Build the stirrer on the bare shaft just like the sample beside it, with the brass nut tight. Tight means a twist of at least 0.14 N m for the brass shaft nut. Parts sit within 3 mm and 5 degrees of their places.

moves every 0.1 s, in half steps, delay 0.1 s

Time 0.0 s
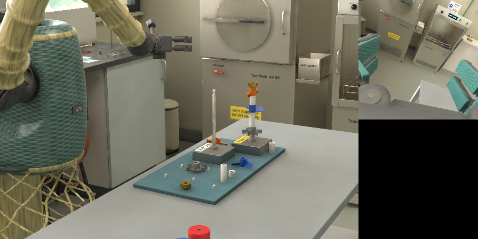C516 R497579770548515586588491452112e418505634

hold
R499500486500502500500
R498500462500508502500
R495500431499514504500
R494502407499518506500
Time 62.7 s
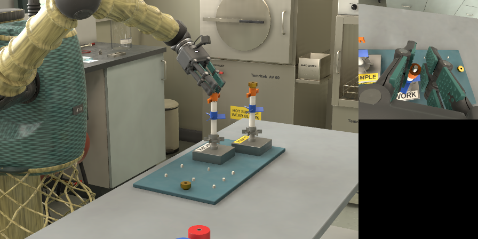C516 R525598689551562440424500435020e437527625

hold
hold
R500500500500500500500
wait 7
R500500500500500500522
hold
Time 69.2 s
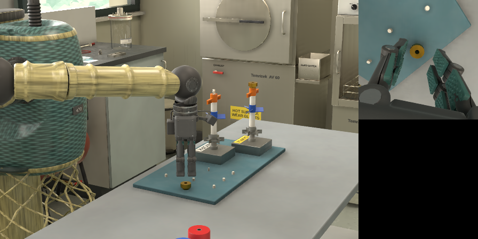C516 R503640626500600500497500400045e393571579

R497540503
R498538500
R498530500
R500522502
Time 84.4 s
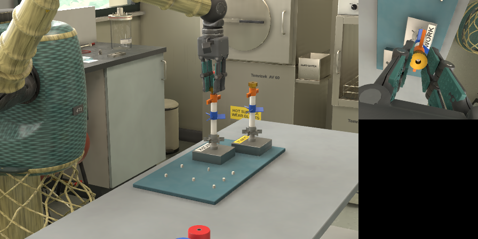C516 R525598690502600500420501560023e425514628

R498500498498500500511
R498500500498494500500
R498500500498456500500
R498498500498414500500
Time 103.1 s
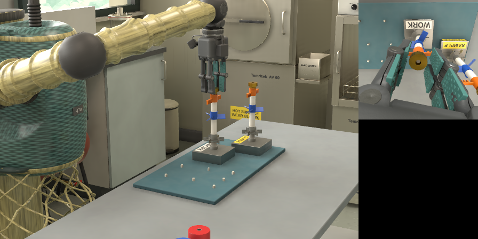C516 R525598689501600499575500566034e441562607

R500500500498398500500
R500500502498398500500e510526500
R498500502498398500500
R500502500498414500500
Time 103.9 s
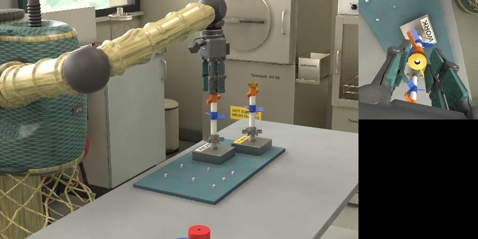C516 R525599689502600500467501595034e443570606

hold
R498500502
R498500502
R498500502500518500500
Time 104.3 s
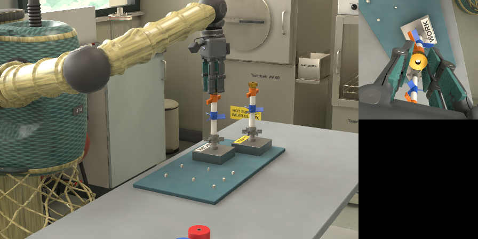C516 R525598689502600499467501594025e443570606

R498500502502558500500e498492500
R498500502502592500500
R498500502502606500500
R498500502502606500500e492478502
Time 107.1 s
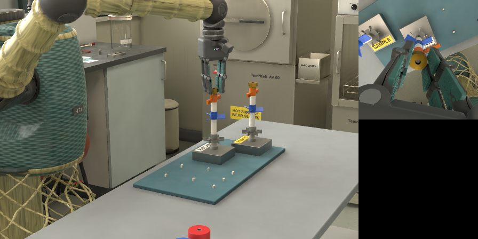C516 R525599689501600500404501473025e429529618

R498500500500518500500
R498500500500522500500
R498500500500524500500
R498500500500524500500
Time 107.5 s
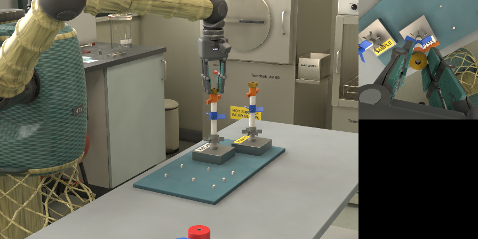C516 R525599690501600500401501484025e429527619

R498500500500522500500
R498500500500522500500
R498500500500524500500
R498500500500524498500
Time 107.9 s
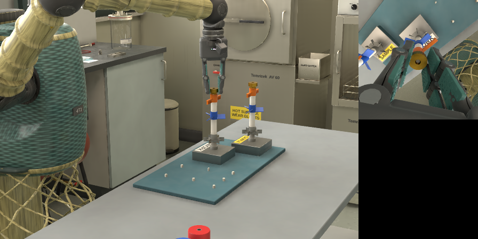C516 R525599690501600500400501503025e428525620

R498500498500524498500e496496499
R498498498502524500500
R498498498502522500500
R498498500500522500500
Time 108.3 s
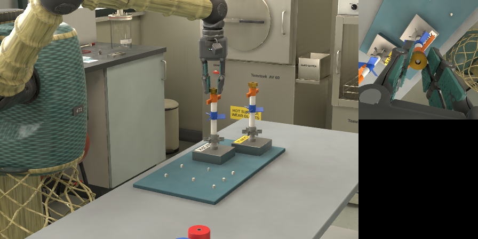C516 R525599690501600501402501521025e428524621

R498498500498524500500
R498498498500524500500
R498498498500524500500
R498498498500524500500
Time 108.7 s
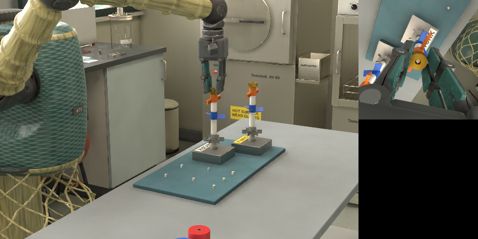C516 R525599690501600500407501535025e427521622

R498498500498524500500
R498498498498524500500
R498498498500524500500
R498498498500524498500
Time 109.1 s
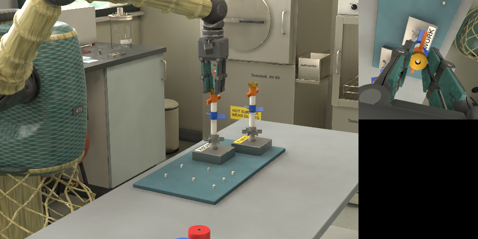C516 R525599690501600500415501553025e426519625

R498498498500522498500
R498498498500514500500
hold
hold
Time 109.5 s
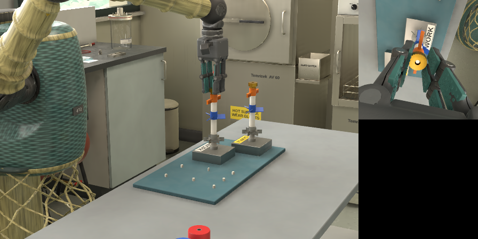C516 R525599690502600500422501563025e425517626

R500498500498502500510
R500498500498502500509
R500498500500500500500
R500500500
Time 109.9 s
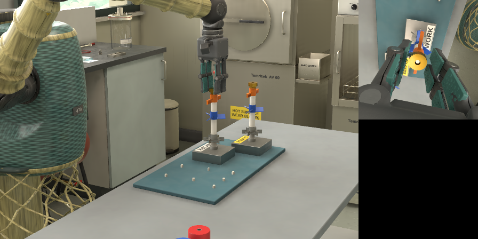C516 R525599689501600499423501563034e425516626

R500502500500478500500
R500500502500438500500
R500500500498410500500
R500500500498402500500e515548464
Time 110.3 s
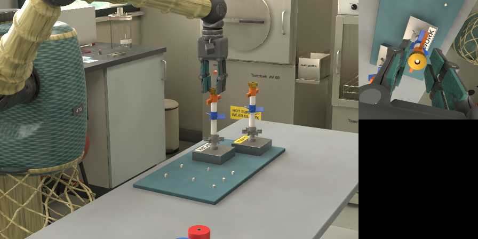C516 R525599690502600500407501537034e426519624

R500500502500402500500
R500500502500400502500
R500500500498400502500
R500500502498402500500
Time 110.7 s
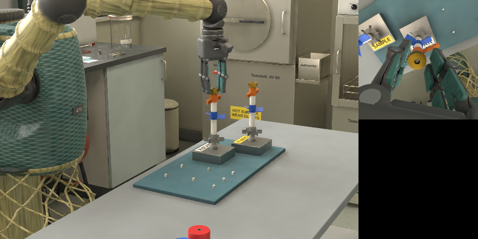C516 R525599689501600501407501464034e429529617

R500500502500402500500e514544479
R498502500500402500500
R500502500498400500500
R500500502498400500500
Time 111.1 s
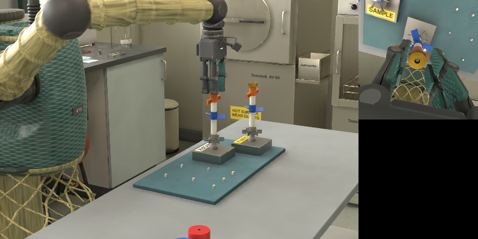C516 R525599689501600501447501415034e432538613

R501500504498400502500e515538486
R500500502500402502500
R500500500500422500500
R498500500500462500500
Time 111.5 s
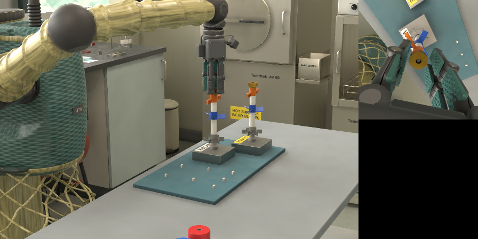C516 R525599689500600501527501404034e435545610

hold
hold
R502500500500502500466
hold
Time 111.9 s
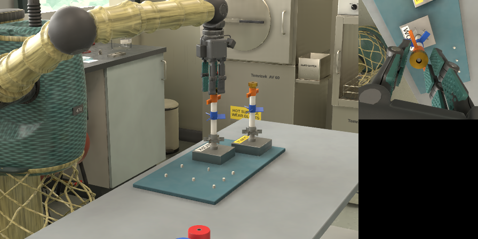C516 R525599689500600501536501407034e435547609

hold
hold
hold
hold
R498500500500510500500
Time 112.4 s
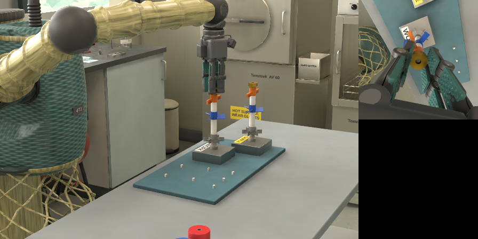C516 R525599689500600501536500407024e435547610

R498500500500520500500
R498500500500524500500
R498500500500522500500
R498500500500518500500
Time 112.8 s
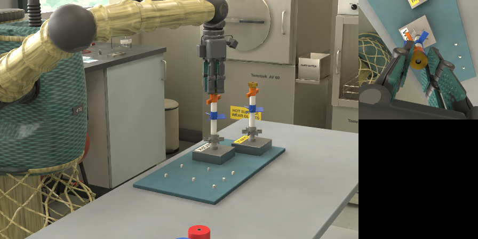C516 R525599689500600501524500403024e435546610

R498500500500514500500
R498500500500510500500
R498500500500510500500
R500500500500500500500
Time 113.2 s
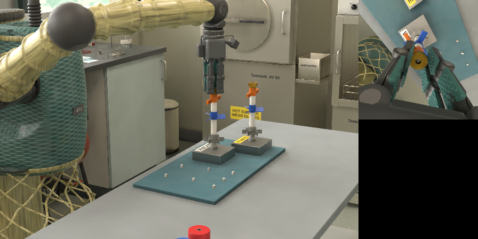C516 R525599689500600501516500401024e435544610

hold
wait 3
R498500500500502500500
R498500500500506500500
R498500500500508500500
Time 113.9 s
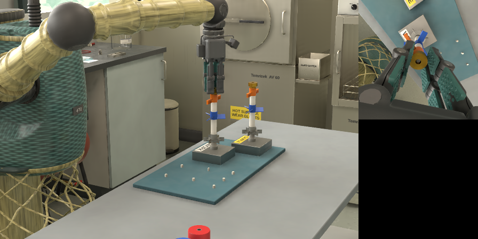C516 R525599689501600501516500401024e434544610

R500500500500510500500
hold
hold
hold
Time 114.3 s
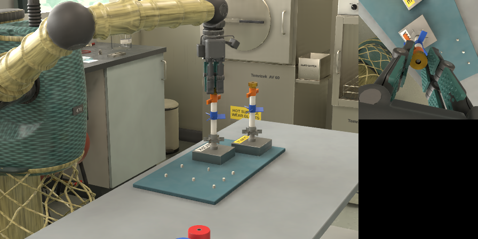C516 R525599689501600501513501401024e434544610

R498500500500504500522
hold
hold
hold
R500486502
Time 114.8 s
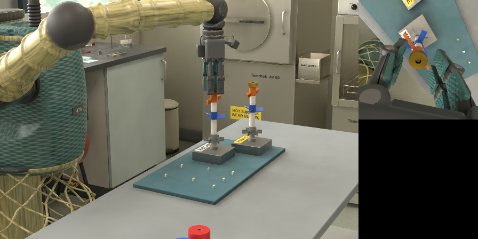C516 R525599689501600501512501401046e434544610

R500464500
R496448501497496495504
R488448503494488483500
R482458502490482475507
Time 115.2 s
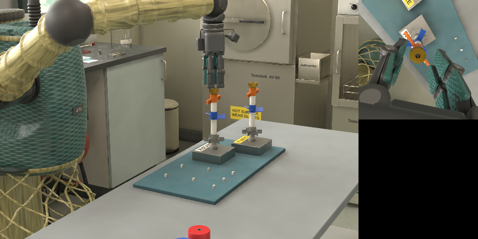C516 R525592689502600500513500401046e433541611

R480472500490480472500
R482482502489478470504
R482486502489478470500e459502472
R480486502490478472504
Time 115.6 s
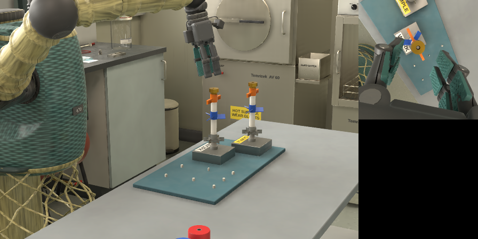C516 R521586690523597494526488404058e424537607

R480486502492478471500
R480486502492478471503
R480486502489480470500
R480486502490480472504
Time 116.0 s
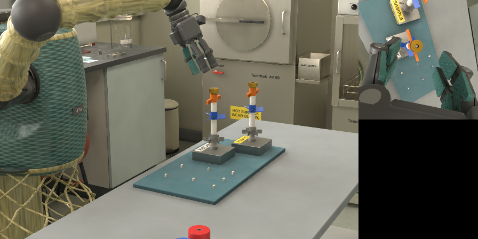C516 R516583690545589493537474411065e415537602

R480484504490478472500
R482488502492482475500
R486492501496488482500
R495496503498494490500
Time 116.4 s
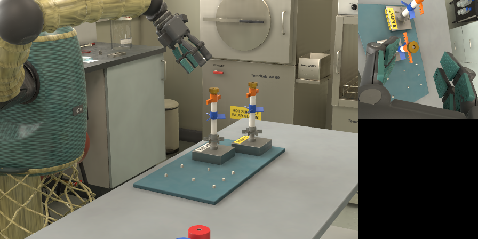C516 R512580690564577494542459419069e406539596

R498498502
hold
hold
hold
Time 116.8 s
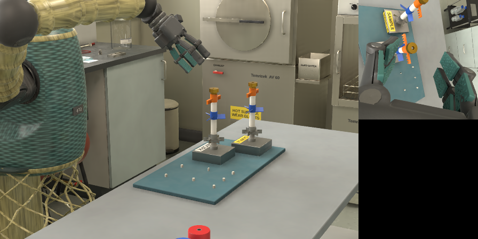C516 R511579691567574495543456421069e404539595

hold
hold
hold
hold
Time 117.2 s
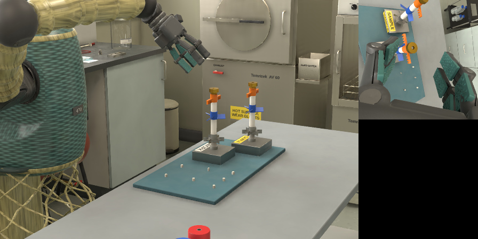C516 R511579690567574495543456421069e404539595

hold
hold
hold
hold
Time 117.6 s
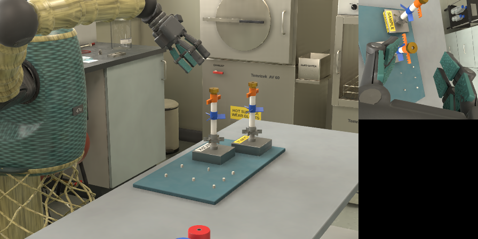C516 R511579690567574495543456421069e404539595

done
